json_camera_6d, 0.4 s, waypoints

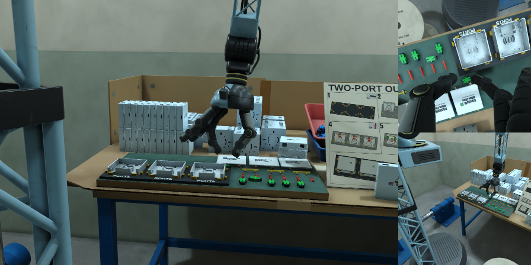R 77 42 996, -14 99 0, -90 -13 43, 31, tips 0 -29 176, 30 122 160, 0 25 178, -30 125 157. Base. Camera 339, 1 -98 -21
{"arm": {"position": [0.077, 0.042, 0.996], "rotation": [-0.422, -0.062, -0.905, -0.896, -0.127, 0.426], "gripper": 0.031, "thumb": [0.000, -0.029, 0.176], "index": [0.030, 0.122, 0.160], "middle": [0.000, 0.025, 0.178], "ring": [-0.030, 0.125, 0.157]}, "base": [0.000, 0.000, 0.000]}

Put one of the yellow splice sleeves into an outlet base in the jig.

{"arm": {"position": [0.129, 0.047, 1.002], "rotation": [-0.185, -0.093, -0.978, -0.980, -0.063, 0.191], "gripper": 0.031, "thumb": [0.000, -0.028, 0.176], "index": [0.030, 0.125, 0.157], "middle": [0.000, 0.026, 0.178], "ring": [-0.030, 0.125, 0.157]}, "base": [0.000, 0.000, 0.000]}
